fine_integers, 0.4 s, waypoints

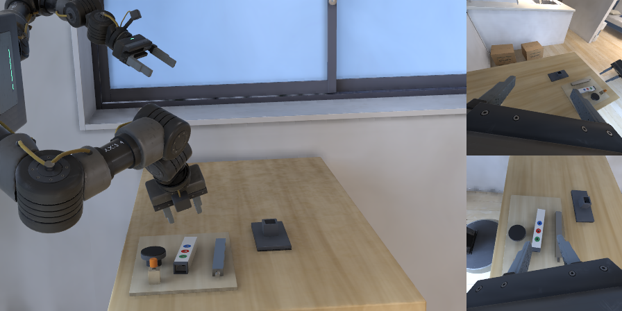R 519 -133 898, 10 65 -75, 95 16 26, 50. L 450 368 1142, 77 -38 -51, -48 -87 -8, 110. Base. Camera 588 -1518 1367, 3 97 -25, 100 -4 -3
51927,-13287,89813,-16185,-21116,-8729,5024,44955,36824,114222,24887,-6991,14529,11000,0,0,0

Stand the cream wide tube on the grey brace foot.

50270,-14131,84728,-19883,-18152,-6392,5024,44963,36833,114208,24892,-6993,14532,11000,19,0,-4
